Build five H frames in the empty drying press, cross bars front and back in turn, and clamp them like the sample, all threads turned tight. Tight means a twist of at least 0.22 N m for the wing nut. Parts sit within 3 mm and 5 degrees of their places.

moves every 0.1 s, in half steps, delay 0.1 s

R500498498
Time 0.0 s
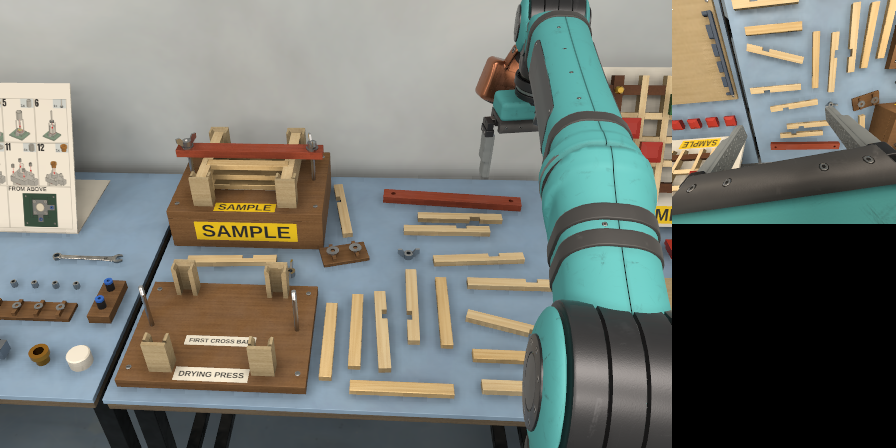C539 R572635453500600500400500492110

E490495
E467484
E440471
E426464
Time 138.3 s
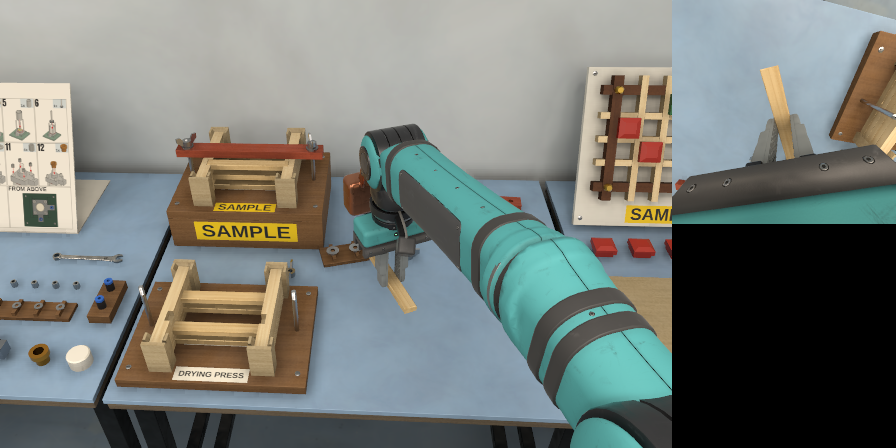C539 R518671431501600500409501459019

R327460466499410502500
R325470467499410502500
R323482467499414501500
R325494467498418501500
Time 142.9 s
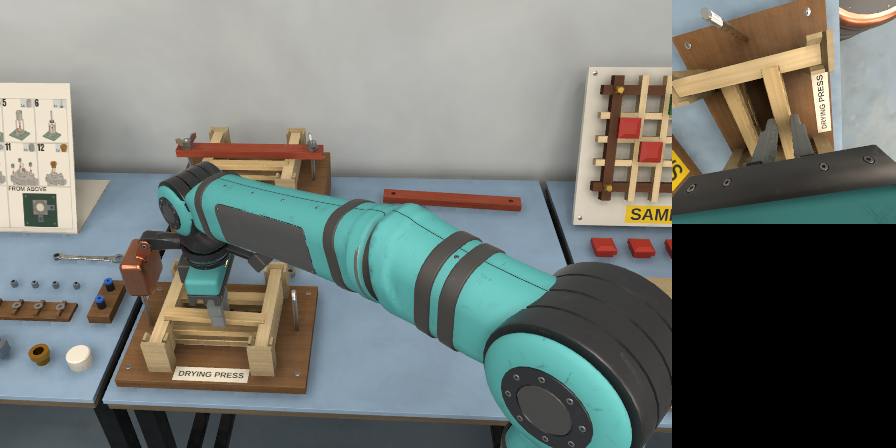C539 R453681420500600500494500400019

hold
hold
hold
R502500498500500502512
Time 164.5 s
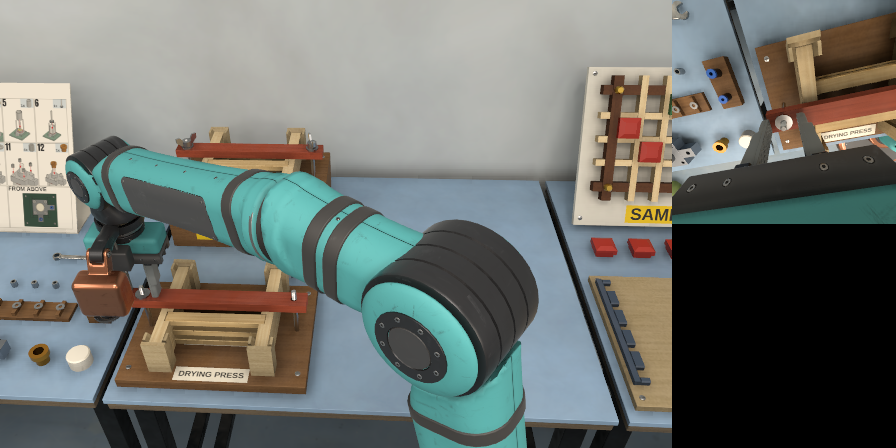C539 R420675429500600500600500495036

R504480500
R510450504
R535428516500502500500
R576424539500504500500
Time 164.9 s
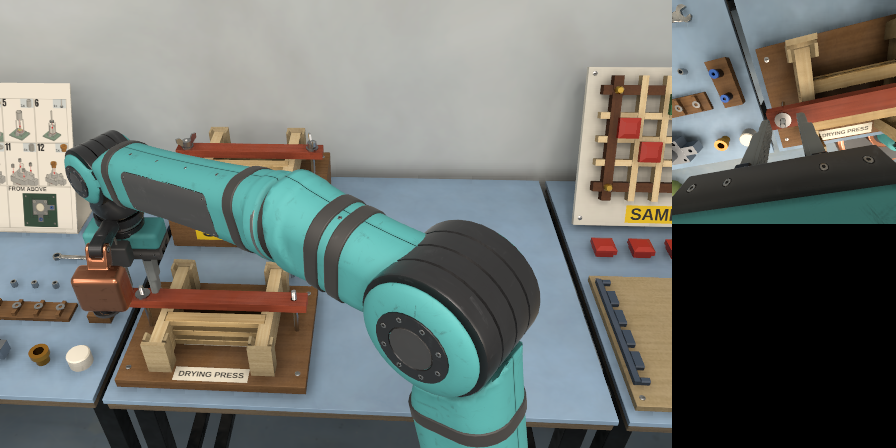C539 R421672430500600500600500495036

R615440561500506500500
R642458574500508500500
R653474583500510500500
R659488585500512500500
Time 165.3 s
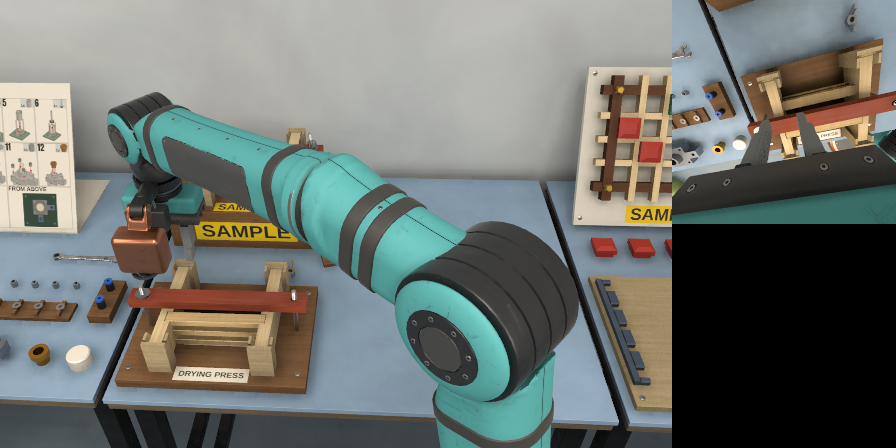C539 R438663439500600500600500492036

R662498584500512500500
R661506584502512500500
R661514585502512498500
R661522585502512498500
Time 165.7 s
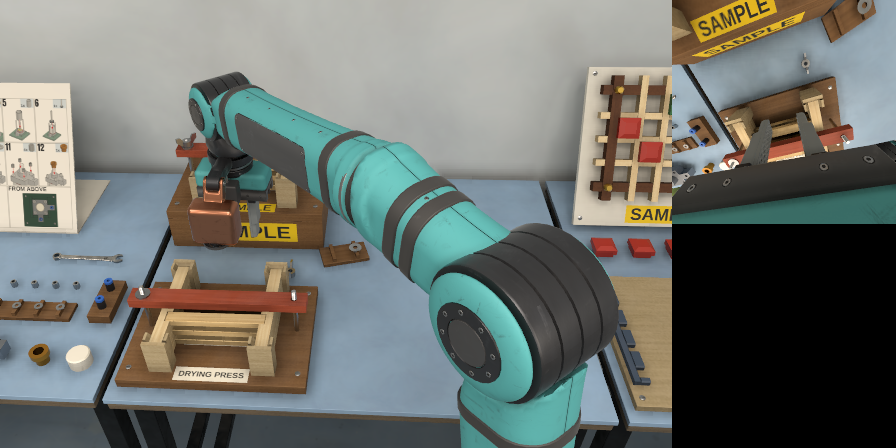C539 R462663453499600500599501486036

R661530585502512498500
R658538585502512498500
R653552580502512498500
R644568575500510498500
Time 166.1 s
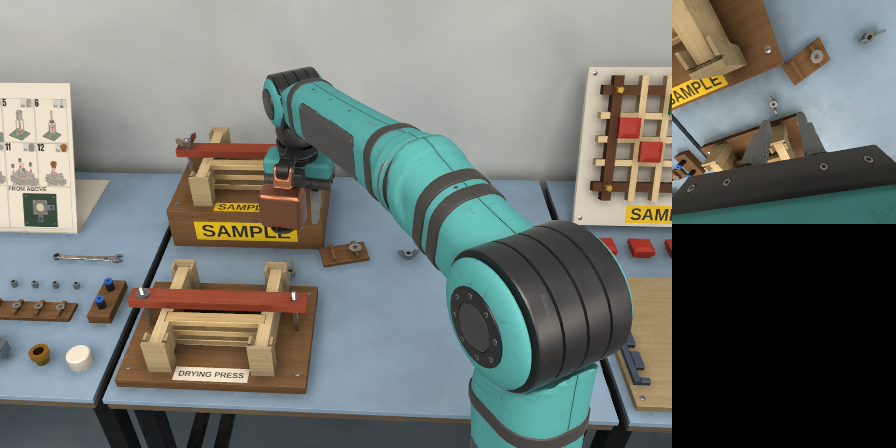C539 R487668466500600500598500479036

R622580563500510500500
R591588547
R557576529
R528550513501502498500
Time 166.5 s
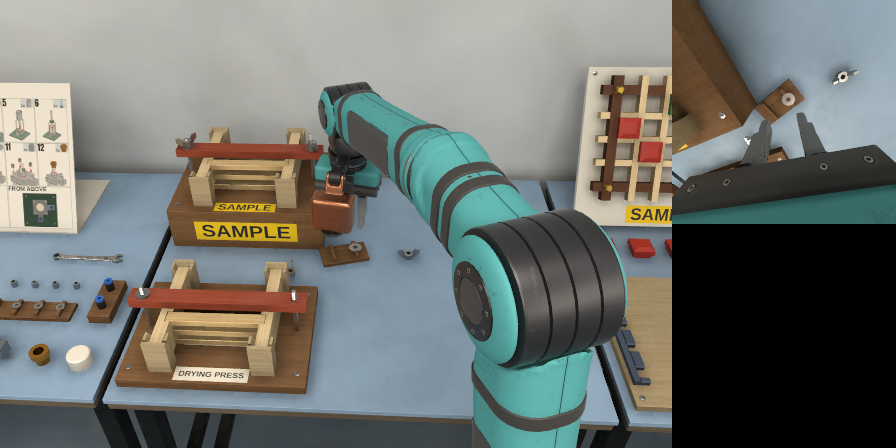C539 R505680476499600499597501475036

hold
hold
hold
hold
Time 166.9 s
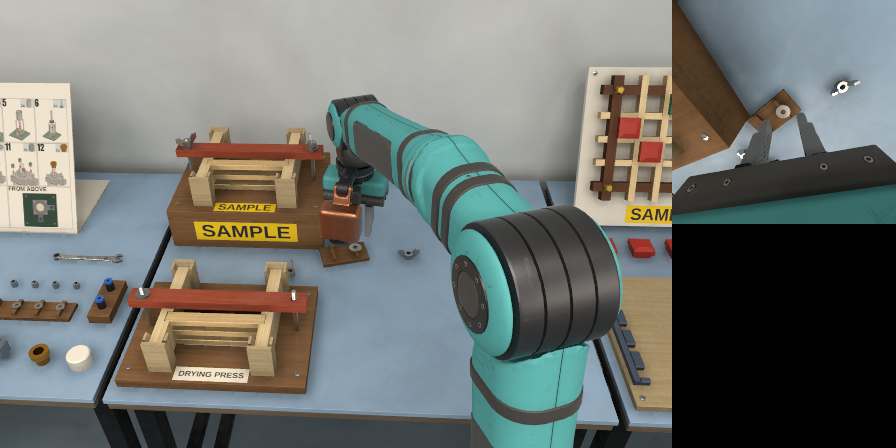C539 R508685477500600500597500474036

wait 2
R501518498
R501538498
R501550498
R502548499
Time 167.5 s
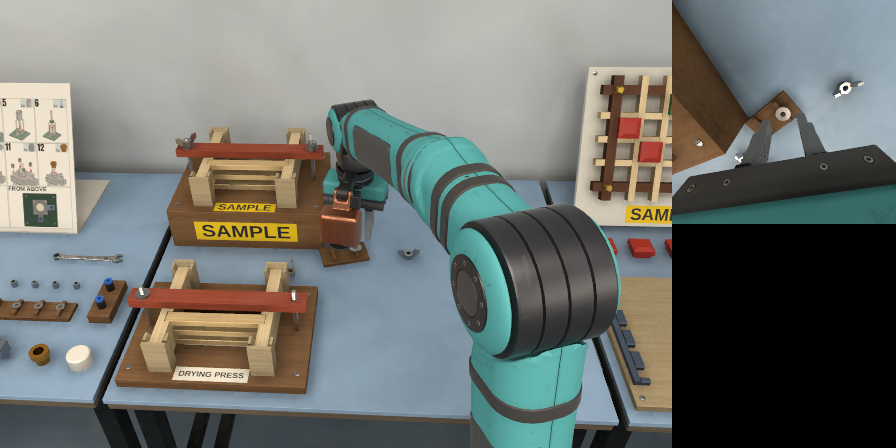C539 R508688477500600500597500474036

R501536498
R499524498
hold
hold
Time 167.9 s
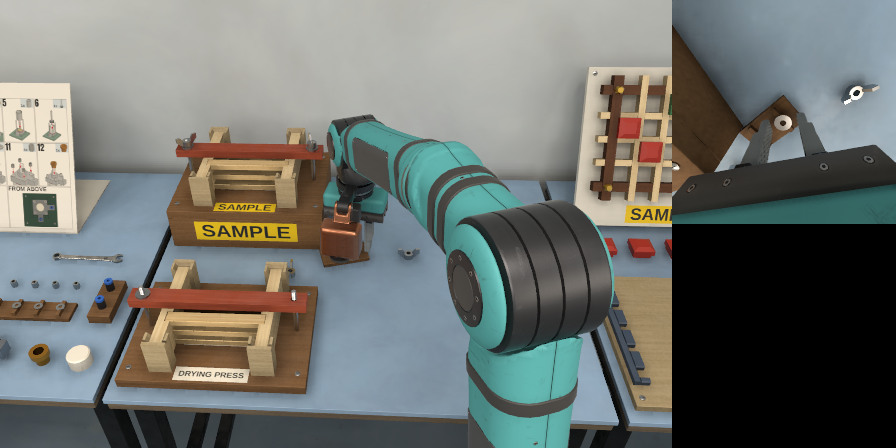C539 R508694477500600500597500474036

R502500499
R502498499
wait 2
R501498498500500500479
hold
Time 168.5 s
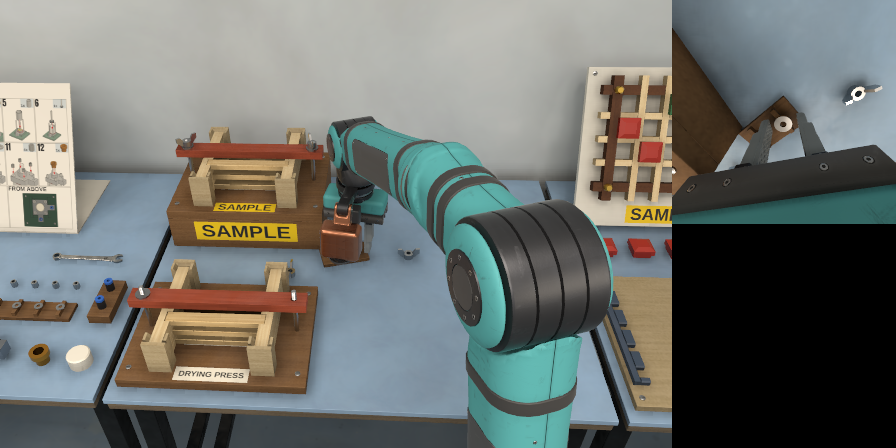C539 R508695477500600500597500474036

hold
hold
R499480496
R497450490500502500492
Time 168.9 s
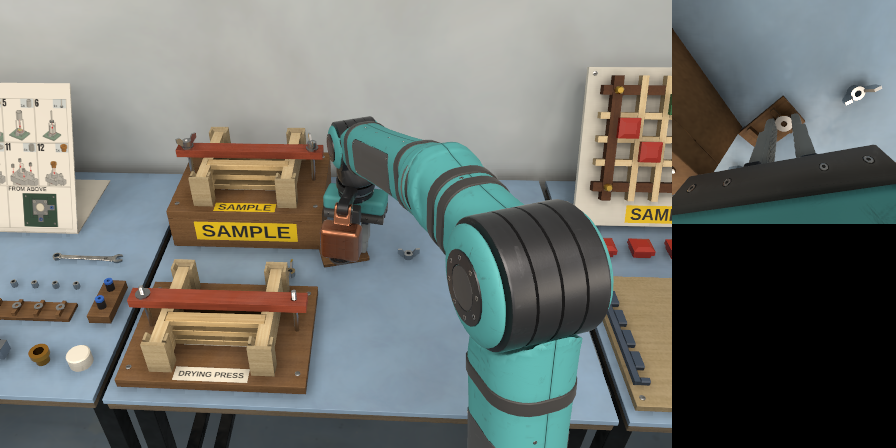C539 R508695477500600500597500474022

R486420471501506502500
R470400436501510502500
R454398403500516500500
R440406376500520500500
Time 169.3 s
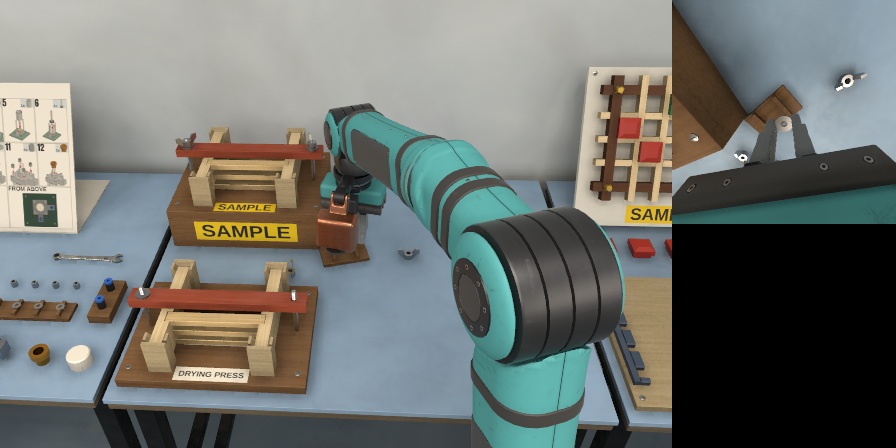C539 R506686474500600500596500472022

R433420362500522500500
R429432353500524500500
R429442350498522501500
R429452348498522501500
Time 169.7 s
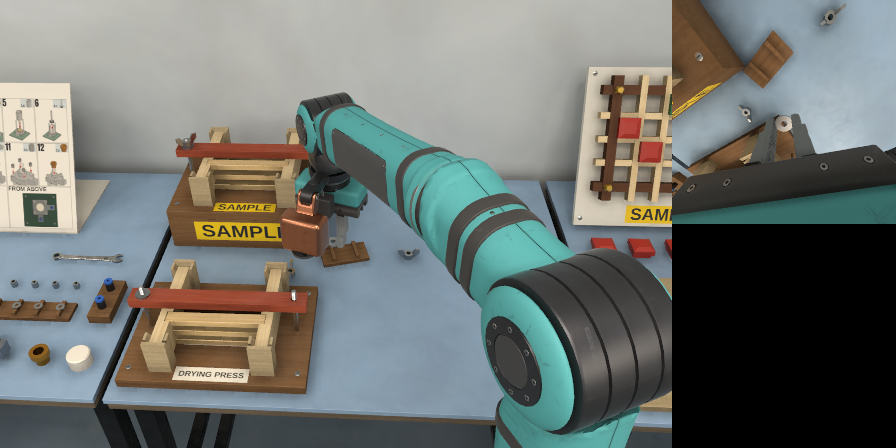C539 R496672454501600501592500461022

R435470360498518501500
R445490380499514503500
R460504412499510503500
R476508449
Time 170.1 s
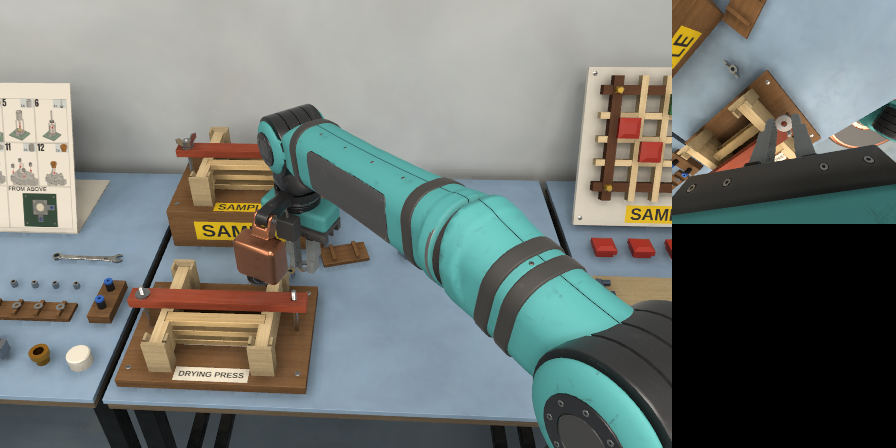C539 R485666432501600500587500451022

hold
hold
R500498496
hold
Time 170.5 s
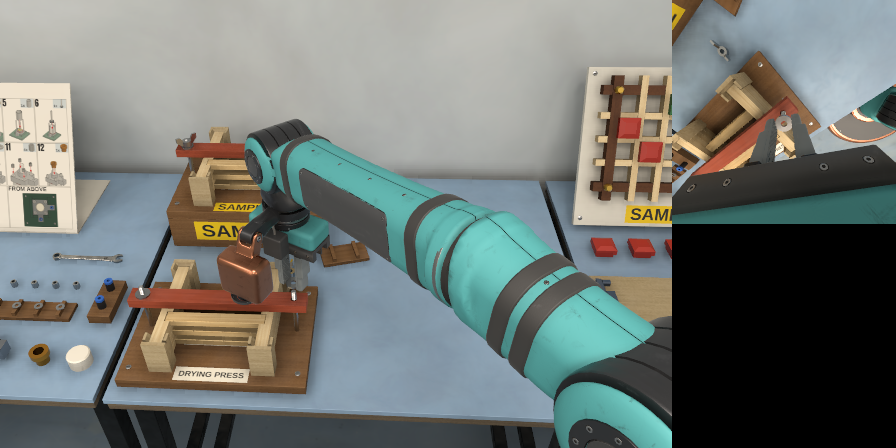C539 R482668425500600500586500449022

hold
hold
R502510499
R502520499
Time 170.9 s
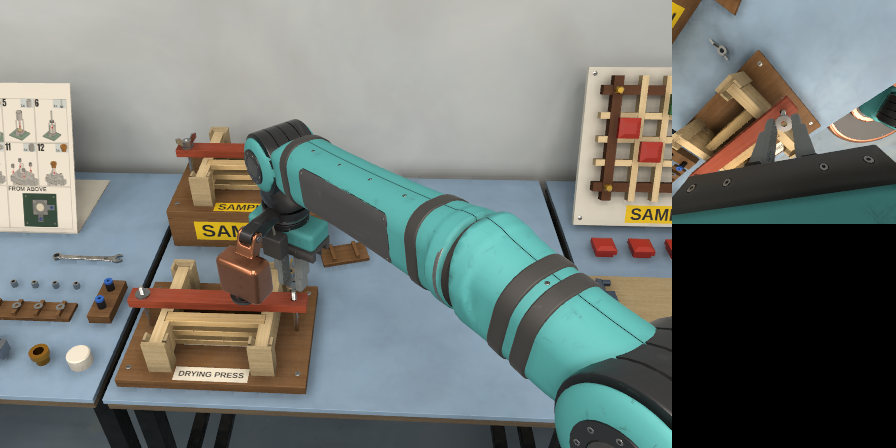C539 R482668425500600500586500449022

R502528499
R502526499
R502528499
R502528499
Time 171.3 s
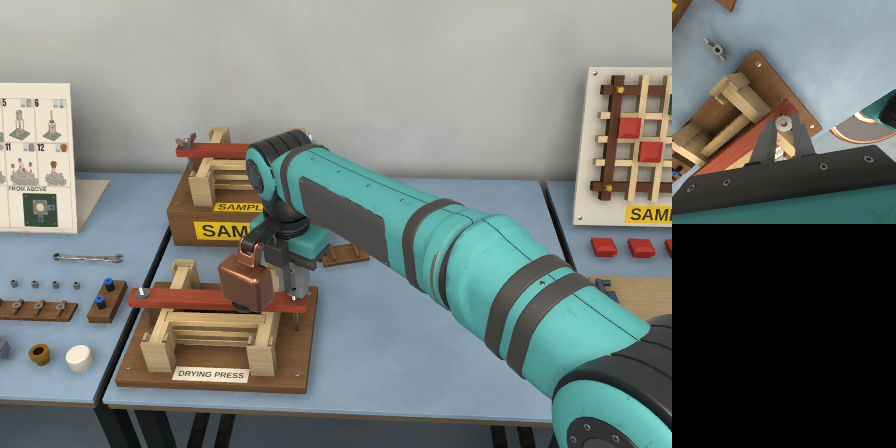C539 R482672425500600500586500449022

R502524499
hold
hold
hold
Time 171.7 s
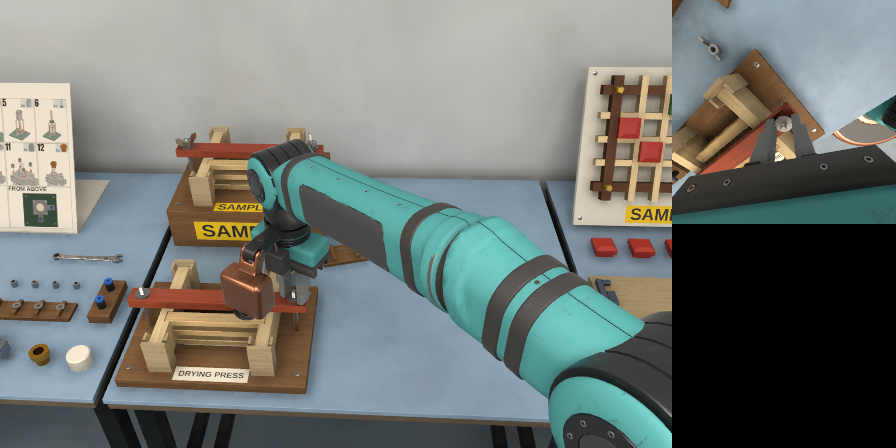C539 R482675425500600500586500449022

hold
R502498499501500497514
hold
hold
R501498497500500500500
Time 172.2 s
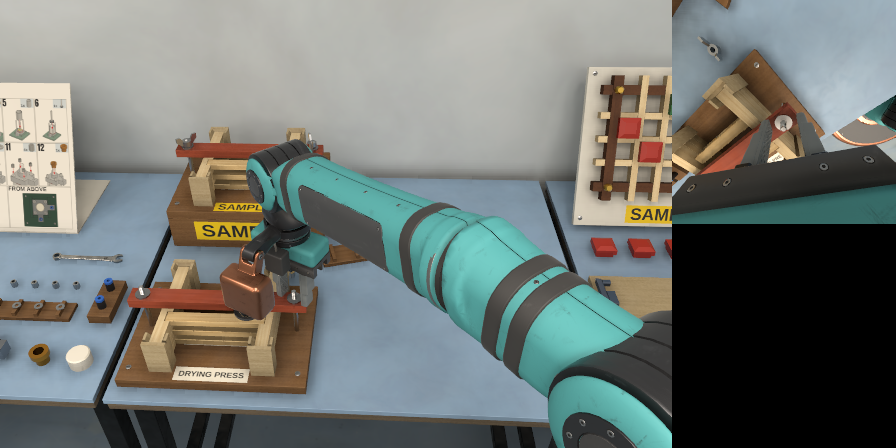C539 R482675426501600500586500449036

R503482498
R506454503501504502500
R527440521501514502500
R560450553500528500500
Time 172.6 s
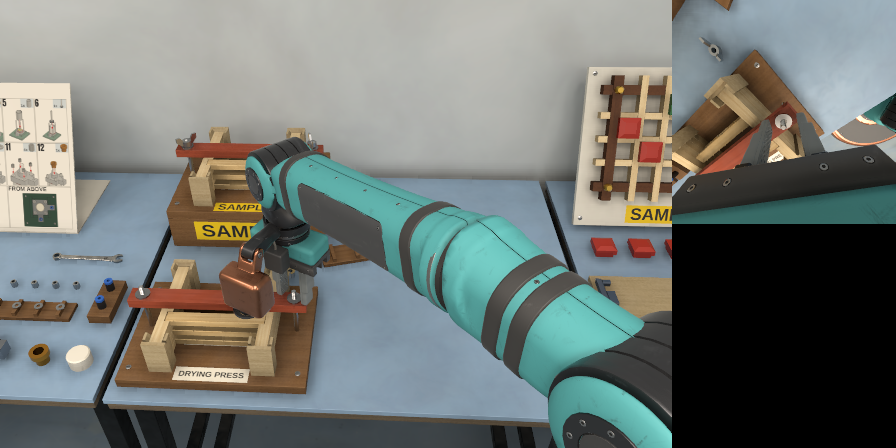C539 R482673426501600500586500449036

R589478583500544500500
R610508602500556500500
R617528610500568500495
R622542611500576500500
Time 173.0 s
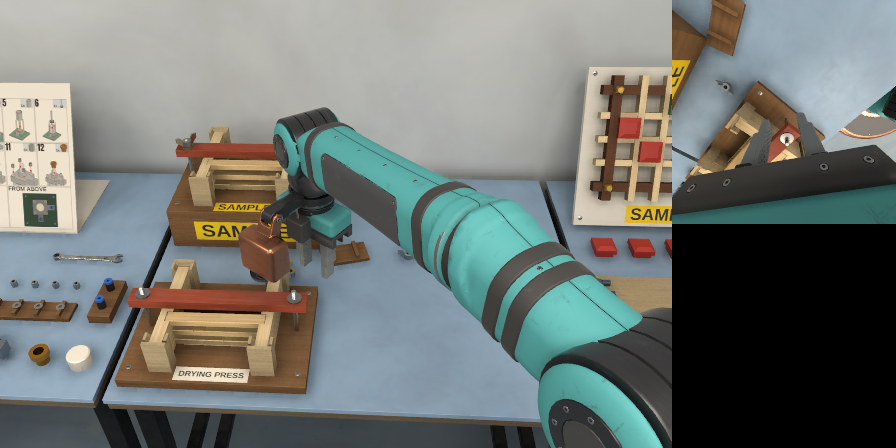C539 R493668436500600500574500433036

R620550611501580499500
R621556612501580498500
R617560608501576498500
R615560606501568498500
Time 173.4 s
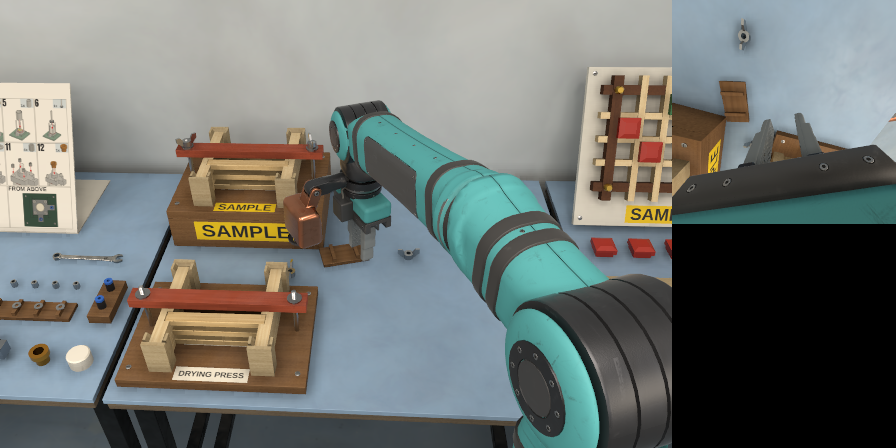C539 R512676454500600499541500409031

R606558595503558499500
R590552582502544498500
R568538560502530498500
R539522535
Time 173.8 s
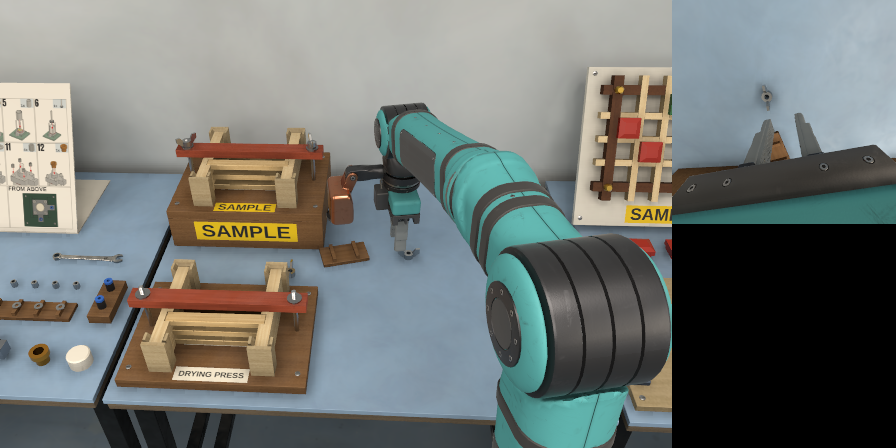C539 R528685470500600499508499400031

hold
hold
R502498500
hold
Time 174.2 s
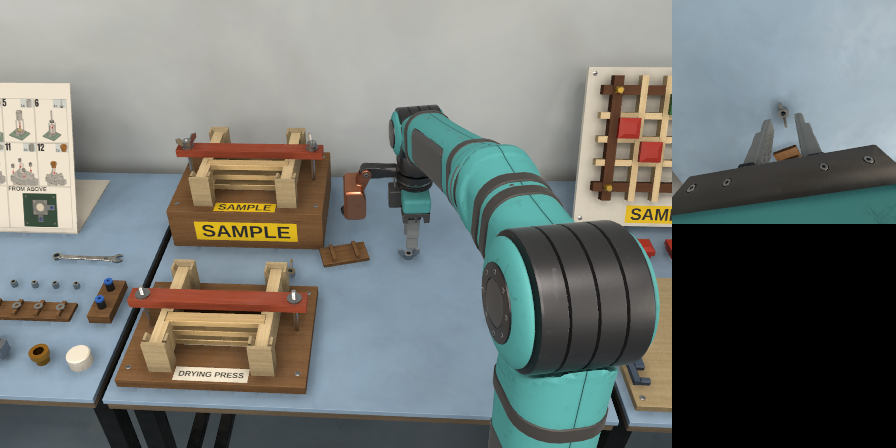C539 R533688474500600500501500400031

hold
hold
hold
R498498498
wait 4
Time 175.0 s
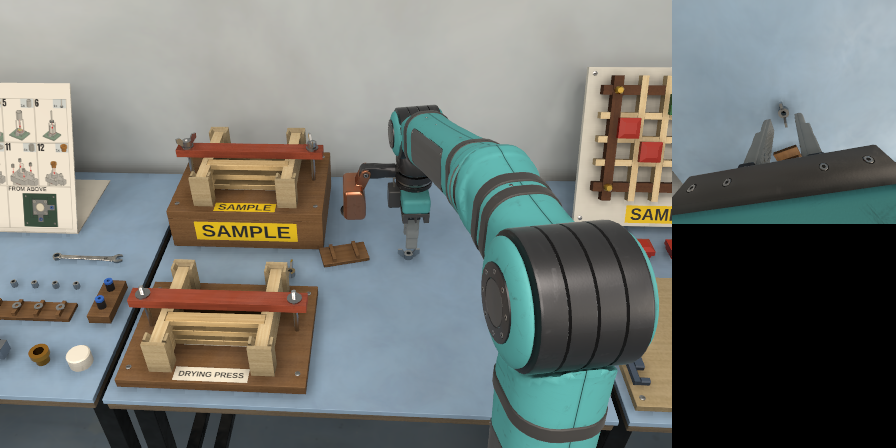C539 R533688475500600500501500400031

R500520500
R498538500
R498552500
R500548500
R500536498
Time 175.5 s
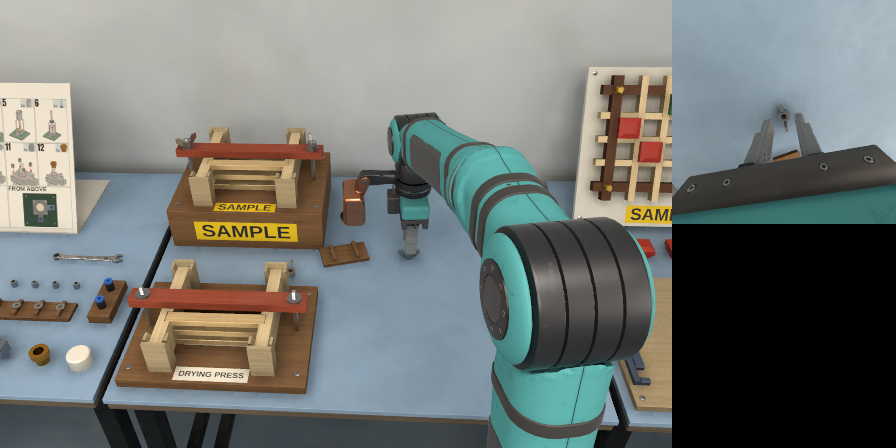C539 R533693475500600500501500400031

R500524498
R500512498
hold
hold
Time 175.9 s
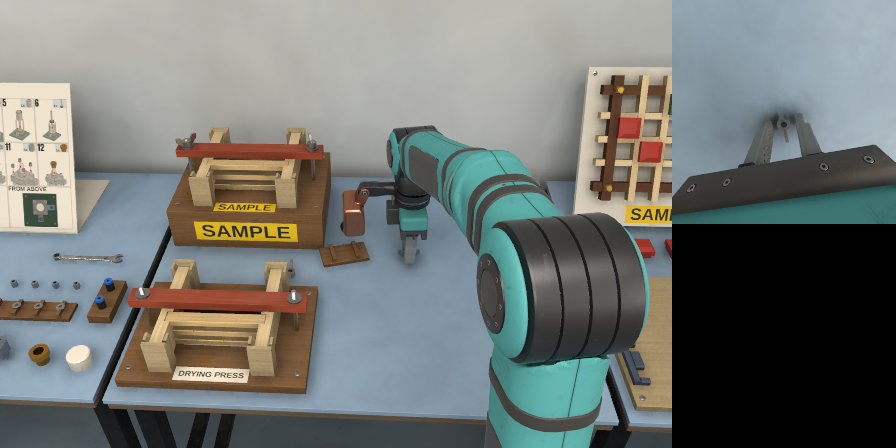C539 R533698475500600500501500400031

hold
R500498498500500502479
hold
hold
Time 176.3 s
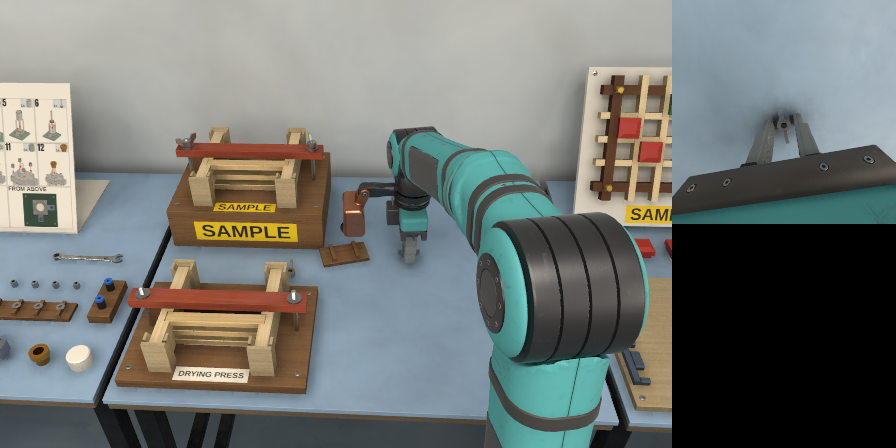C539 R533698475500600500501500400018

R500498498500500500500
R500494498
R494468496
R482440492
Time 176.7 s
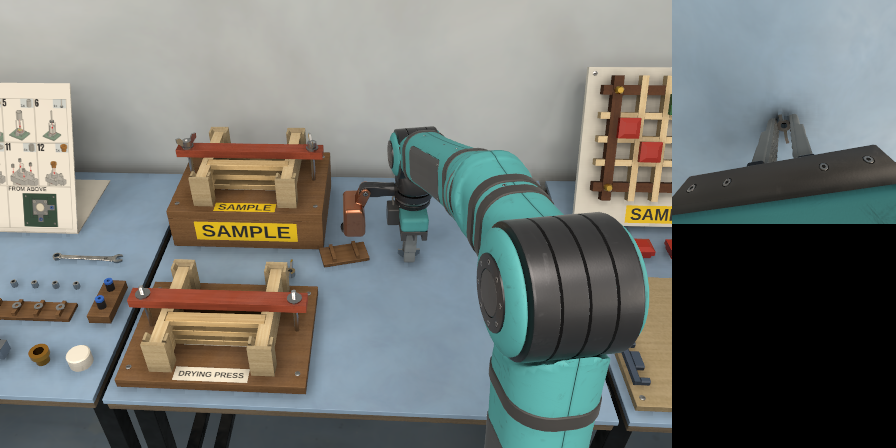C539 R533698475500600500501500400017

R448416477
R414410463500502500500
R383412451
R364418445
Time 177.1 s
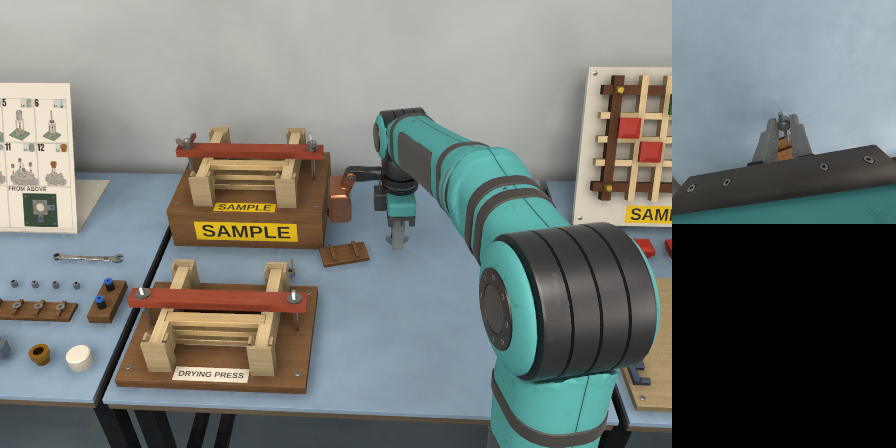C539 R524686471500600500500500400017

R356426439500502500500
R352432438
R350436436500504502500
R348442436
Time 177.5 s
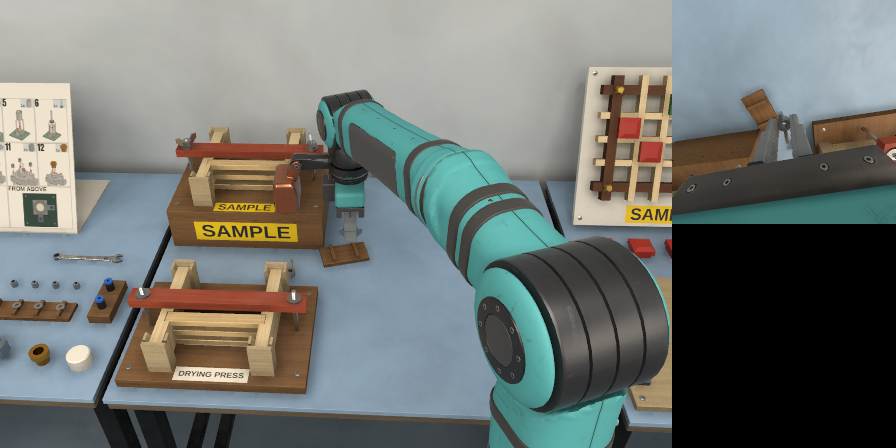C539 R502674462501600500499500400017

R346446435498504502500
R345450434498504502500
R343454435
R342458434500504502500
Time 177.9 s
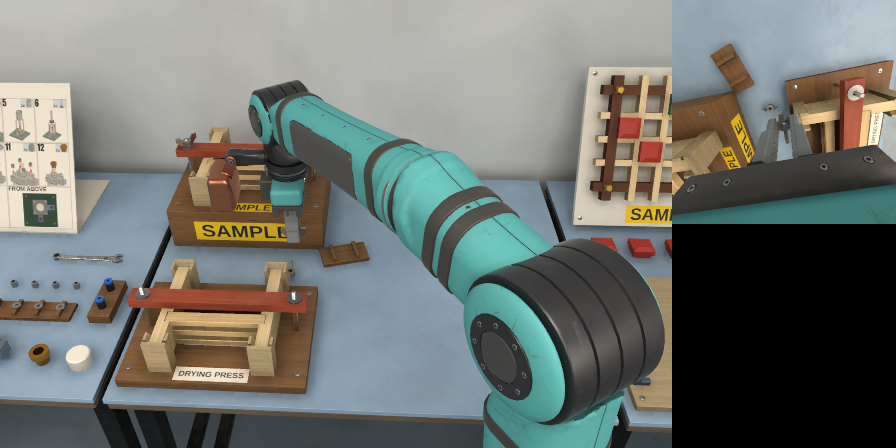C539 R478666453501600500497500400017

R342464435
R342468433
R341474434500502502500
R341482432
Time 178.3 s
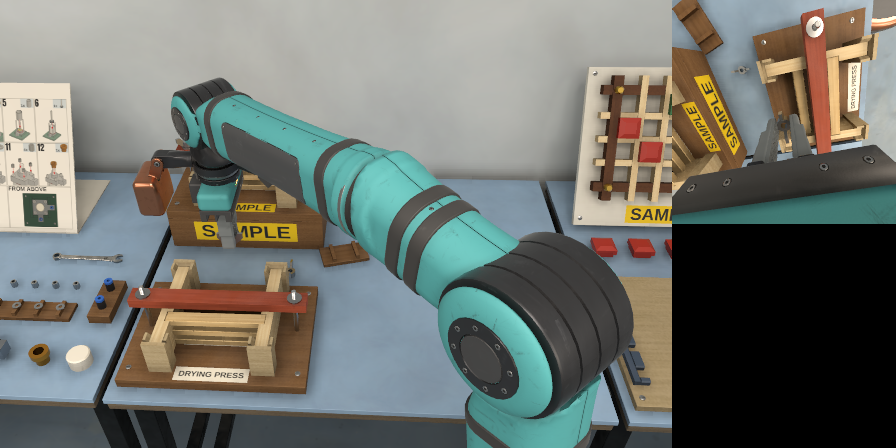C539 R453660442501600501496501400017

R343498435498504502500
R353514439
R381538450
R416552465
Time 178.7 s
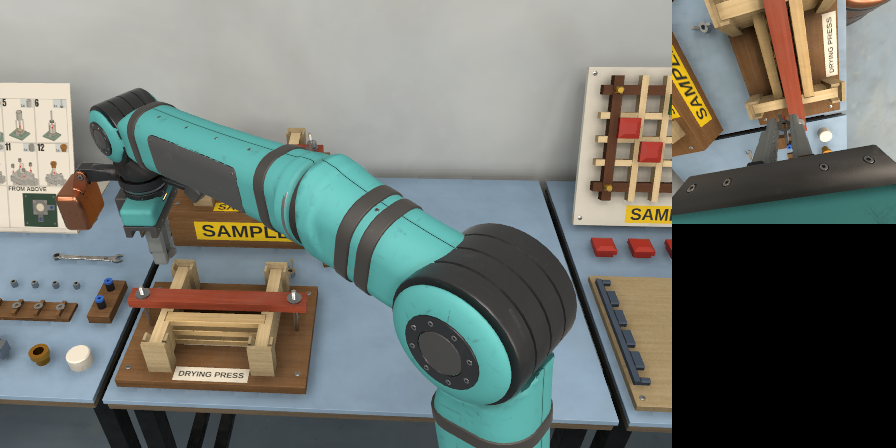C539 R428660433500600500494500400017

R453546479
hold
R494510496
hold
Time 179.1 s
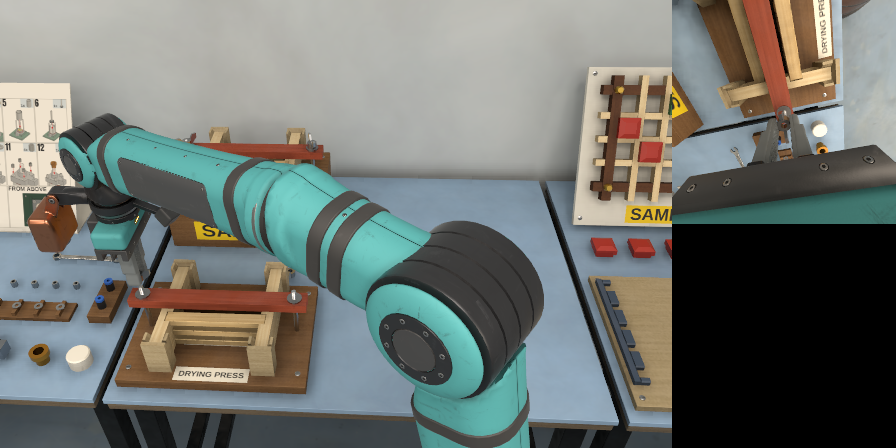C539 R420667429500600500494500400017

hold
hold
R502510498
R502520498502500498500
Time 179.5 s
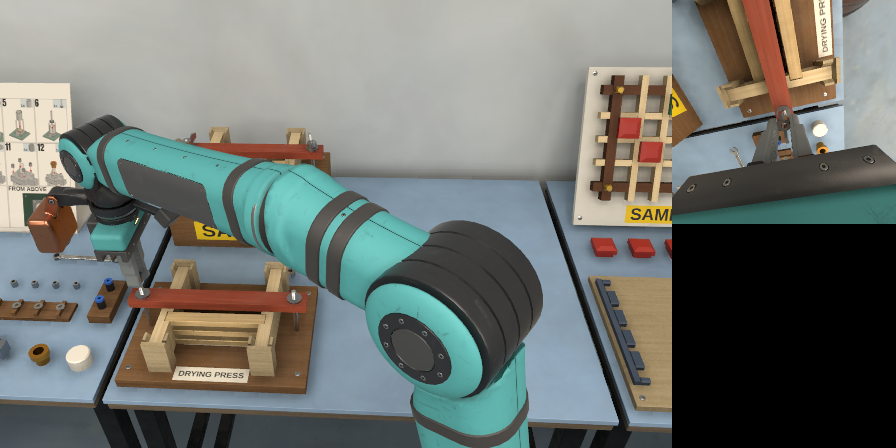C539 R420667429500600500494500400017

R502526498
R502522500
R502520500
R502518498
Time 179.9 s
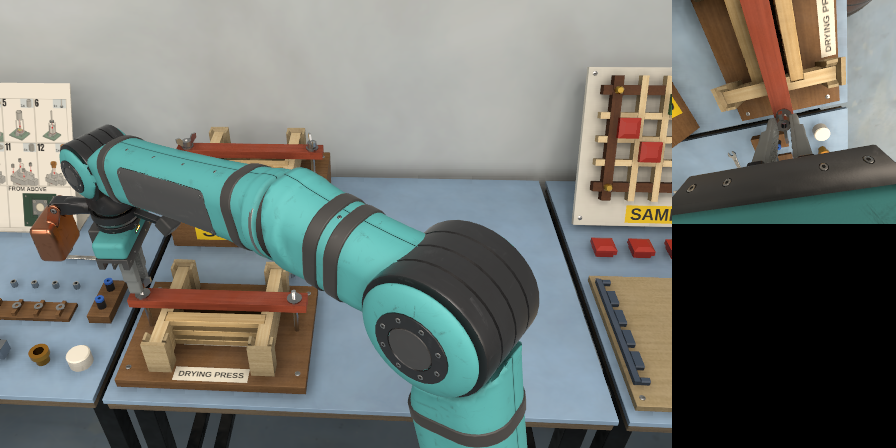C539 R420671429501600500494500400017

R502512498
hold
hold
R502500500500546500500
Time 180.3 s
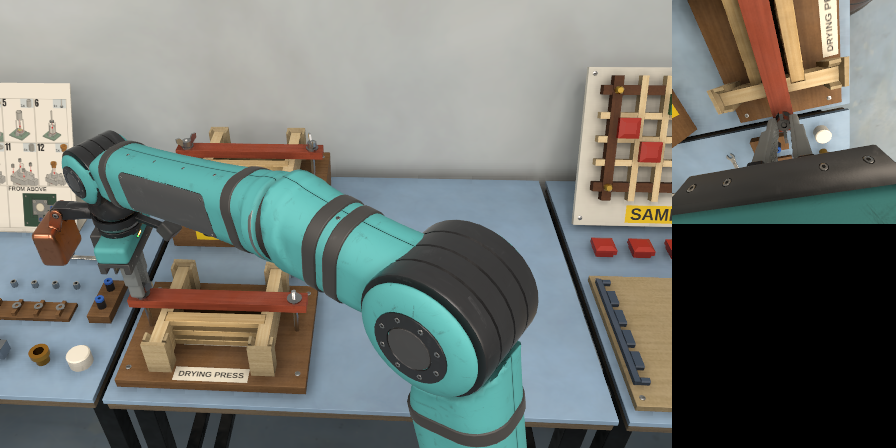C539 R420673429501600500494500400017

R502502500500590502500
R502502500500628502500
R502502500500640502500
R502502499500610500500
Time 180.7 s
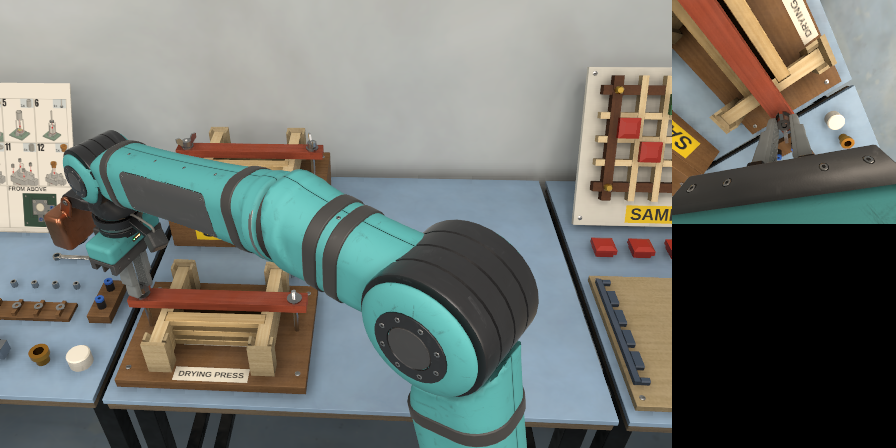C539 R420673429500600500451500413017

R502502499502568499533
hold
hold
R504494498
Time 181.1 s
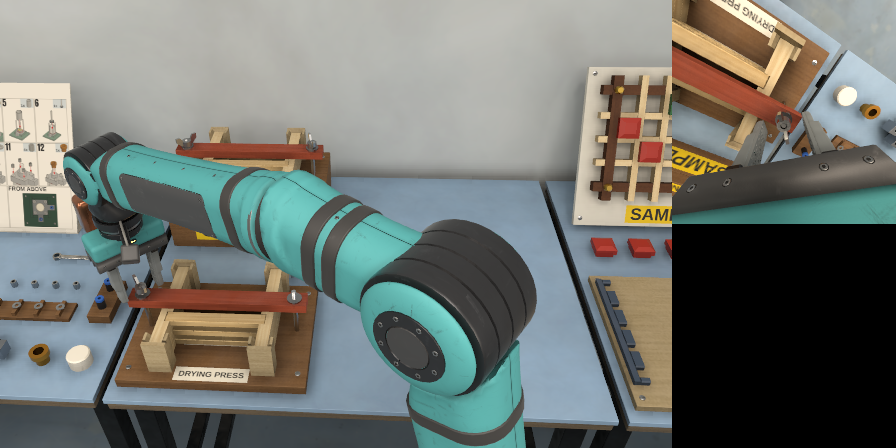C539 R420674429501600500421500438050

hold
R505486516500504500500
R505476536500508500500
R511474551499510502500
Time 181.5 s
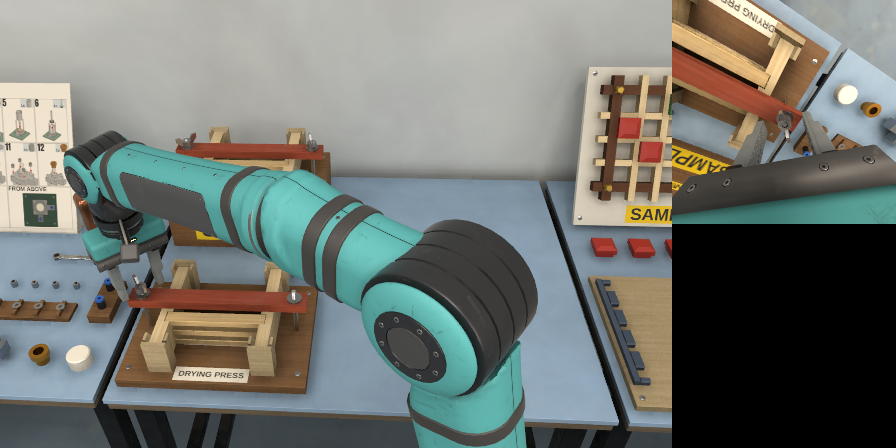C539 R420673430501600500420501439050

R517482550500512500500
R527490537500512500500
R538496522500512500500
R548498504502512501500
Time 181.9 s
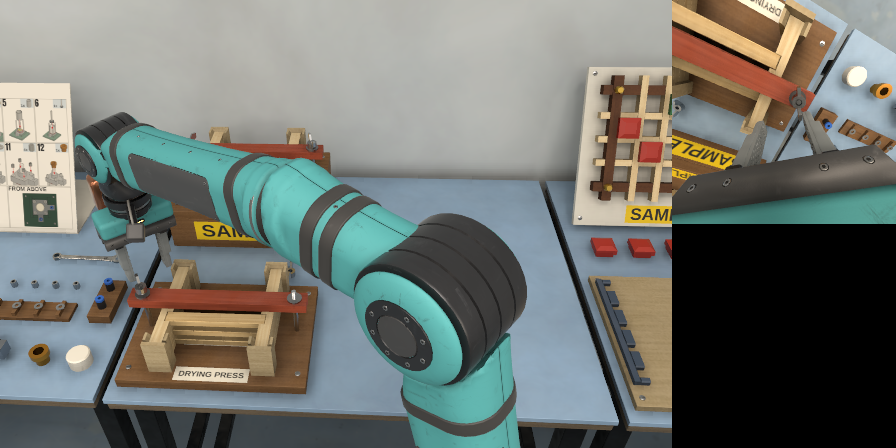C539 R422671438500600500417500445051

R552498486502512501500
R547496466502512501500
R538496453500512500500
R521498445500512500500
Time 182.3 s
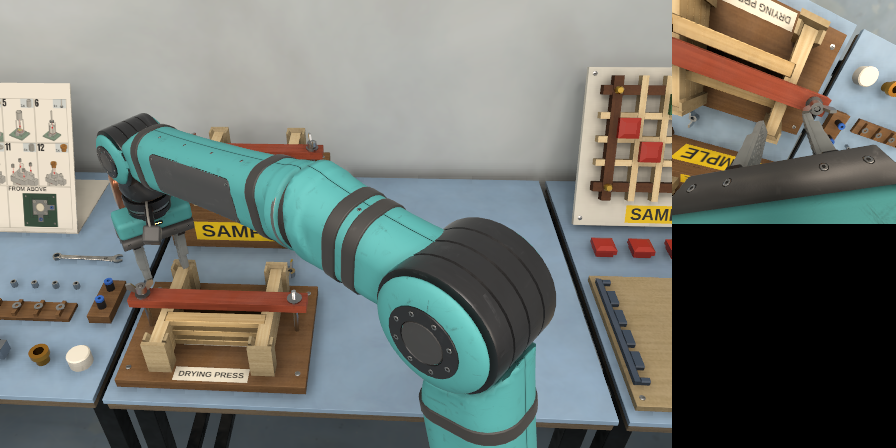C539 R430671436499600500413500451050

R505498441499512497500
R485498451501512498500
R472498463500512500500
R463498484500512500500
